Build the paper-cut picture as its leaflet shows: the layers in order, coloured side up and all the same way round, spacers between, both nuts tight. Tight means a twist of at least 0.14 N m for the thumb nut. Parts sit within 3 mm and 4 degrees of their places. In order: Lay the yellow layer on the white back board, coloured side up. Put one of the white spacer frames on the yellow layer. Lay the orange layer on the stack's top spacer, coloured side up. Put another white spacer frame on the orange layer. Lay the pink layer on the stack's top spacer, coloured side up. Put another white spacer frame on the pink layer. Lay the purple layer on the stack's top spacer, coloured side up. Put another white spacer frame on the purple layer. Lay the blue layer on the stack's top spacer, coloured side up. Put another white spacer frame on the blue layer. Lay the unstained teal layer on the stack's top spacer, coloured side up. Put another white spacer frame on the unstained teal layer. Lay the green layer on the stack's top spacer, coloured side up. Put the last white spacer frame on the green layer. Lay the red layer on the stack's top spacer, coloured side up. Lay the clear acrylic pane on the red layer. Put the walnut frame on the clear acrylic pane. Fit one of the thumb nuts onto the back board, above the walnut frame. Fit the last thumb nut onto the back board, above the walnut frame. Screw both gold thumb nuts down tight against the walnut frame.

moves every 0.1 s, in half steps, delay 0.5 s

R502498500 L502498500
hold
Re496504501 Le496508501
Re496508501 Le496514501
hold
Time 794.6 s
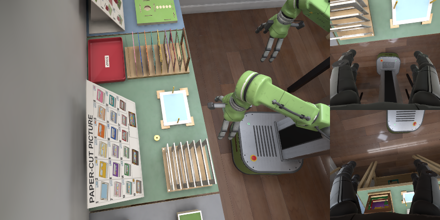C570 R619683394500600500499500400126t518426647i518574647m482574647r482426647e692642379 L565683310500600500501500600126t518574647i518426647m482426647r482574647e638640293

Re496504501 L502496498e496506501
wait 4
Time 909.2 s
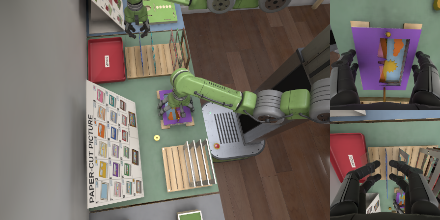C570 R481694415500600500599500513019t518482646i518517647m482517647r482483647e558633407 L526726335500600497401499486126t518578644i518424645m482424645r482578645e600662313

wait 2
L502496500502502500500
L502488498t500498502i500503502m500505503r500497502
L503472493504500499500t500492503i500509503m500511503r500492503
L502456489504502501500t500488502i500513502m500515502r500488502
L504442481504502499500t500490501i500512501m500512500r500489501
L505434466i500511500m500511499r500489500
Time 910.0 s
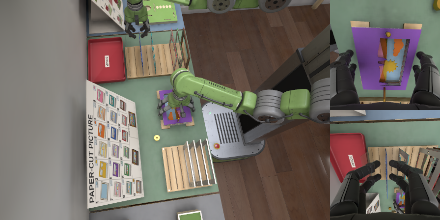C570 R481694415500600500599500513019t518482646i518517647m482517647r482483647e558633407 L526726335500600497401499486126t518579644i518421644m482421644r482579644e600662313

L508430449t500499500i500512500m500511500r500488500
L512430436500500500500t500497500i500512500m500512500r500488500
L513432432t500491500i500512500m500512500r500488500
L511436431t500489500i500512500m500512500r500488500
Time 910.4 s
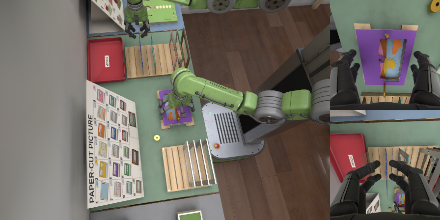C570 R481694415500600500599500513019t518482646i518517647m482517647r482483647e558633407 L526721334499600499401499487125t518571646i518429647m482431647r482571646e600662312

L511442433t500490500i500512500m500512500r500488500
L513450432t500491500i500512500m500512500r500488500
L512464428t500491500i500512500m500512500r500488500
L512480426t500490500i500512500m500512500r500488500
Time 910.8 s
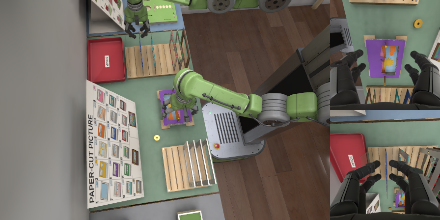C570 R481694415500600500599500513019t518482646i518517647m482517647r482483647e558633407 L527704323499600501401499487102t518564647i518446647m482447647r482555646e602659308

L512494428t500490500i500512500m500512500r500488500
L512500430t500490500i500512500m500512500r500488500
L512504430t500488500i500512500m500512500r500488500
L512506428t500488500i500512500m500512500r500488500
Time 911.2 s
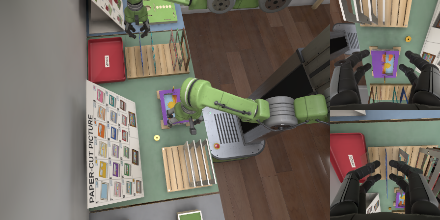C570 R481694415500600500599500513019t518482646i518517647m482517647r482483647e558633407 L529694310499600501401499487078t518552647i518459647m482460647r482542646e603656305

L512504430t500488500i500511500m500507500r500488500
L513502432t500488500i500506500m500505500r500495500
L512502436t500488500i500504500m500504500r500495500
L511502443t500488500i500502500
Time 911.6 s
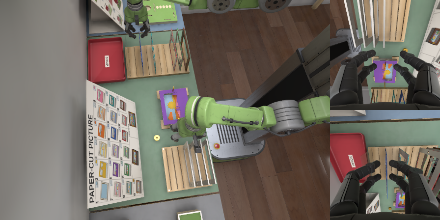C570 R481694415500600500599500513019t518482646i518517647m482517647r482483647e558633407 L532692293500600501401500487047t518538647i518475647m482476647r482526647e605654300

L508502460t500497498i500508497m500508497r500491497
L506502478t500498500i500501500m500501500r500499500
L502500491t500497499i500503499m500503499r500498499
Lt500491498i500509497m500509497r500492497
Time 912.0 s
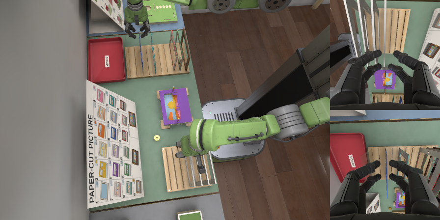C570 R481694415500600500599500513019t518482646i518517647m482517647r482483647e558633407 L534693278500600501401500487021t518522647i518486647m482485647r482515647e606654296

Lt500499501i500498501m500498501r500502501
Lt500501501
hold
L504506499
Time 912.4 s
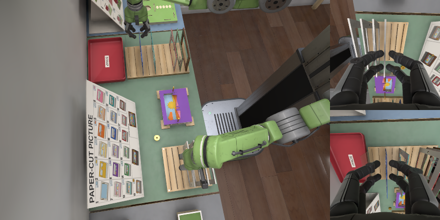C570 R481694415500600500599500513019t518482646i518517647m482517647r482483647e558633407 L535693271500600501401500487010t518515646i518490646m482490646r482510646e606653294

L502514502
L502522502500498500500
L502526500
L502524500
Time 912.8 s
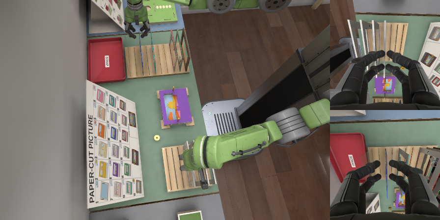C570 R481694415500600500599500513019t518482646i518517647m482517647r482483647e558633407 L535693271500600500401500487007t518512646i518489646m482489646r482511646e606653294

L502516500
hold
hold
hold
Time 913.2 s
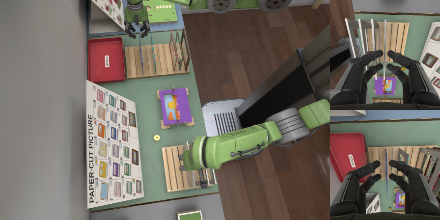C570 R481694415500600500599500513019t518482646i518517647m482517647r482483647e558633407 L535696271500600500401500487008t518513646i518488647m482488647r482512647e606655294

L502500500t500495500i500506500m500505500r500495500
hold
Lt500495500i500506500m500506500r500495500
Lt500501500i500501500m500503500r500494500
